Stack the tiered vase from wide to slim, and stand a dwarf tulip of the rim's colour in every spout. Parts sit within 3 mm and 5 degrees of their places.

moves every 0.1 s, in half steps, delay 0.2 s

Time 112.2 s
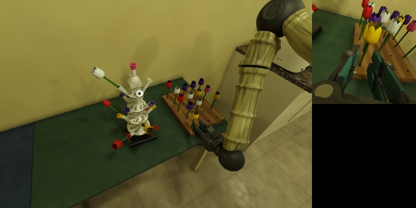C547 R556657361474541587596499529026e595536378

R490516538
R492508520
R494504506
R501500502
hold
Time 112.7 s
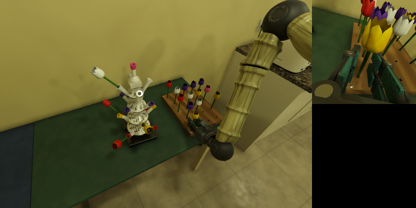C547 R553662372474541587596499529026e603539381

R500500500500500500474
R497500499
hold
hold
hold
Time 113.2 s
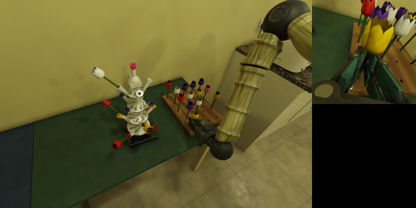C547 R553663373474541587596499529006e603539381

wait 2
R499486498
R498470497
R498452497
R495434496e527446496
R478424489498506504500e517444493
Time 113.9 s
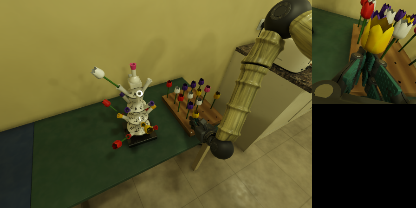C547 R553659373474541587596498529005e605535381

R459418482497512507500e502452489
R445418477497516507500
R442420472494516506500
R440420468494516506500
R437420468496514505500
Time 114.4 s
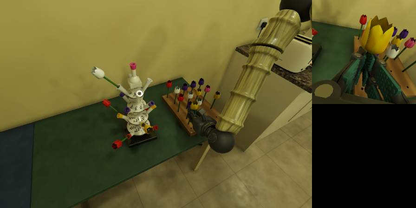C547 R545640369479542588597503522005e607523379

R433424466497512502500e460458476
R432426464496510501500e457456471
R428428462494510499500
R430430461495508496500
R428432462498504494500
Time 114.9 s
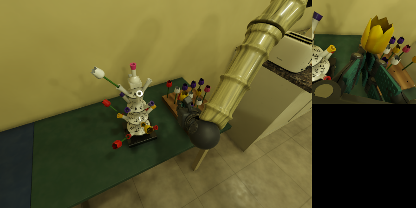C547 R525616359489547588599507508005e596510372

R427436463499502491500
R421438462498498489500
R418442461498494487500e438446441
R417450462500492483500e430434424
R411454461501490480500e430450429
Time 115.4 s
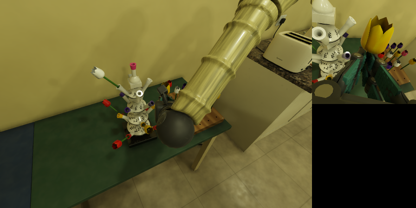C547 R507600349495550587600500505005e585502364

R406464465502486477500e436474442
R403476474503484476500e434492446
R401494482505480475500e432506449
R401508490507478471500e431514452
R406526501507478471500
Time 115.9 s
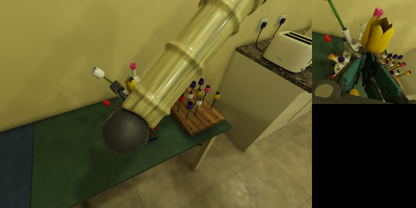C547 R482589339496549587597480515005e566492345

R415544514508476473500
R426554526508476473500
R435564532508476473500
R441570538508476473500
R447574543508476473500
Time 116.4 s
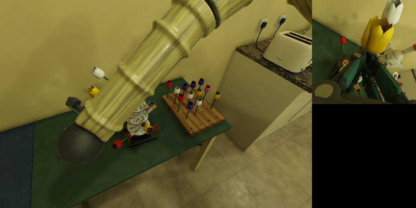C547 R457598341492545589583453531005e548499334

R456574546508478476500
R465568545507482481500
R476552533505486487500
R486536522503490491500
R495520513
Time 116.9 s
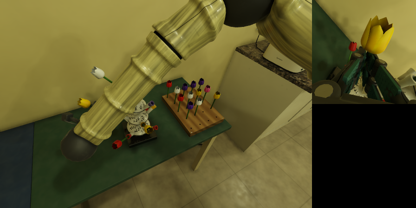C547 R443617352485541590562433541005e538514331

hold
hold
hold
R507504503
R512510507
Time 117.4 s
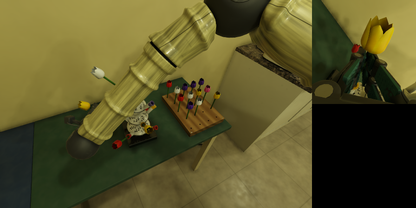C547 R441622355483540590557430543005e537517331

R513514505
R515516504
R518518505
R520522508
R524526510
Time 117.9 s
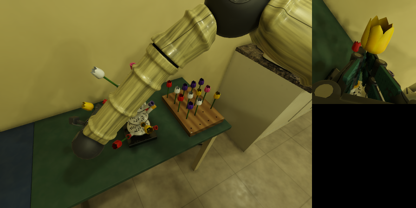C547 R444625356483540590557430543005e538518333

R527528511
R523522509
R516516506
R509508503
R504504499500500500520
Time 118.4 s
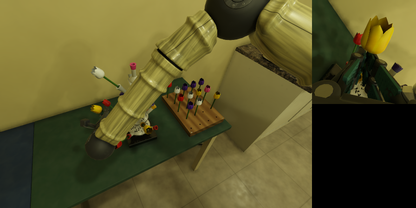C547 R450631359483540590557430542005e539520336

hold
R501500502
hold
hold
R498500497
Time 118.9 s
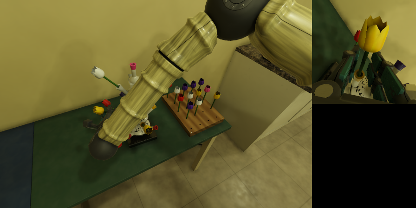C547 R452633359483540590557430542026e540521336

hold
hold
hold
R502494489
R505488475
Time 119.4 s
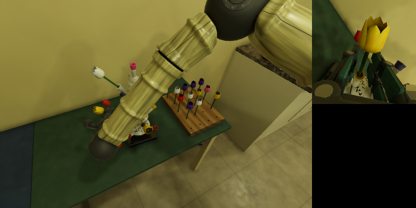C547 R452633359483540590557430542026e539521336

R508482458
R510474447
R511462434
R513450426499502503500
R519436424497508507500
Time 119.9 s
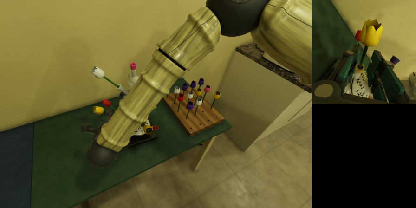C547 R454628349482540590557430543026e539515333

R525426430497512509500
R533420439496514512500
R546420450495516513500
R562426467496516515500
R579436485497516517500
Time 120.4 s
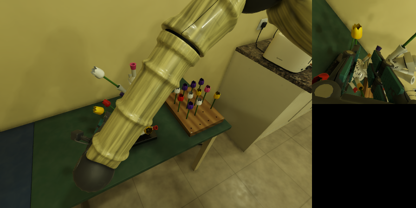C547 R459611332486542590565436540026e541504329

R593452502495518518500
R598470516495518518500
R601490528495516518500
R600504536496514519500
R598516542498514518500
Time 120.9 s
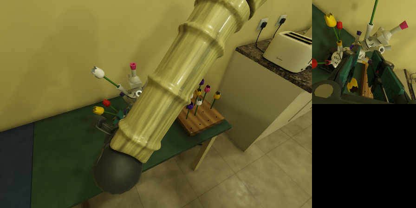C547 R481596329491544589579449533026e556492337

R595526544498512518500
R592536547498510518500
R589542549500508517500
R581548549500506517500
R576554548500506517500
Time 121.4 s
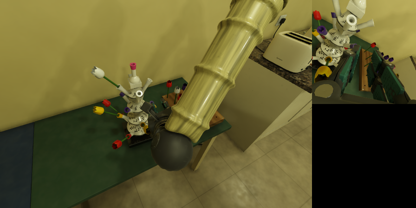C547 R507601340492546589590466525026e575492352

R573560547500504517500
R569562548501500516500
R566566547501498516500
R563570547500498514500
R556574544500496514500
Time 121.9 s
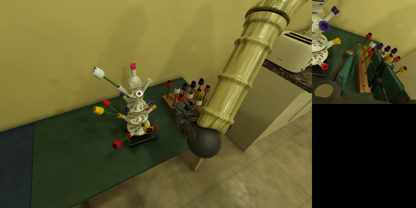C547 R528616354488544589596481522026e589503366

R554578543500496514500
R550580541501496512500e529556529
R546582544500494510500e526556524
R540582541501494509500e520558523
R536578536500496507500e515558519
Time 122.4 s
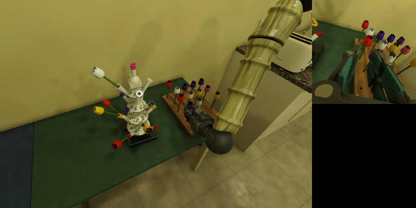C547 R544637367479542589597494525026e600518376

R525564526499496506500e512546514
R516544516e525542515
R509522506e524532510
R501504502
hold
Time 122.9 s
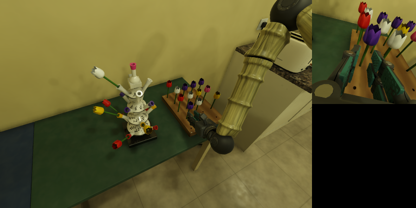C547 R553657376474540588596500529026e607534381

hold
hold
R502500499501500502500
R498504508
R491510526
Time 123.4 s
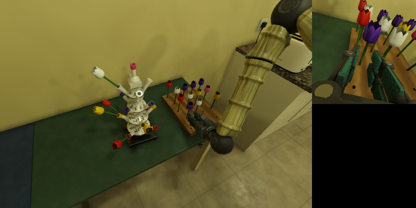C547 R552657376473540588596500529026e607534381

R486516541
R485522549
R487520545
R491512530
R495504513e497496499
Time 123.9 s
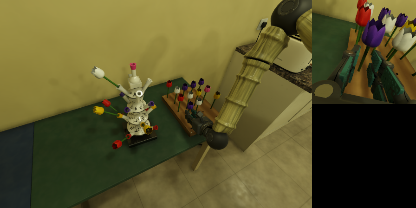C547 R550661386473540588596500529026e608536382

R498500504
hold
hold
R500500500500500500474
hold
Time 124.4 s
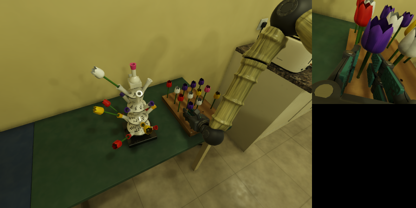C547 R549663389473540588596500529026e608535382

hold
hold
hold
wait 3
R499486498
R499470498
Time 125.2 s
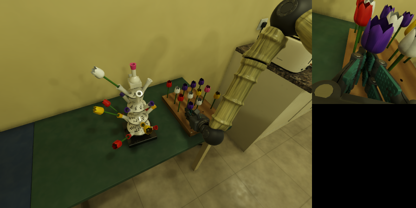C547 R549663389473540588596500529005e608536382

R501450497
R498434497e531448496
R491418494e530432491
R483406490e530428487
R474398491e527426482
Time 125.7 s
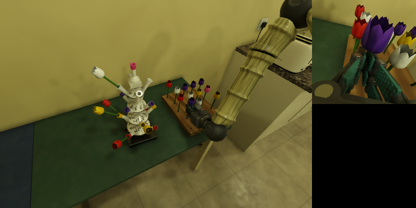C547 R549653389473540588596501530005e613528381

R469396494e524426479
R461398495e520430477
R454402497e515434475
R448404499e509436474
R445406501e503438472
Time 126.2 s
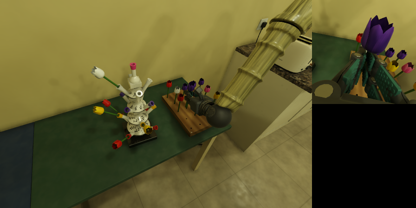C547 R540623387473540588596500530005e621504375

R443408502e497442471
R439410503
R433414504
R427418506
R424422508501500497500
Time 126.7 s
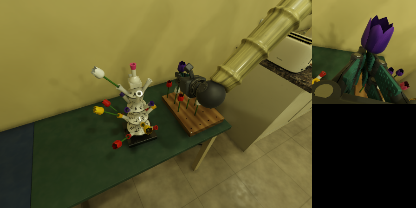C547 R524597388473540588596500529005e620489367

R422424509499502496500
R419428509498506494500
R417432510499508491500e439464459
R413438511498508487500
R410442513497510485500
